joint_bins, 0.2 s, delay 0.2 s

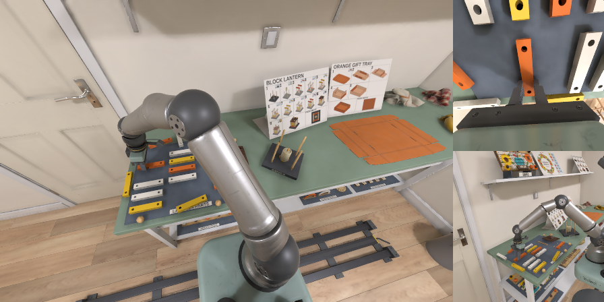R joints -30 38 14 87 -1 50 131, 485 410 24, 0 18 -98, -100 0 0, 21. Torso joints 379. Base. Camera 9 133 588, 64 -15 -75, -22 -98 0

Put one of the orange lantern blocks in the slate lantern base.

136 115 130 137 130 135 118 1 128 128 128 128
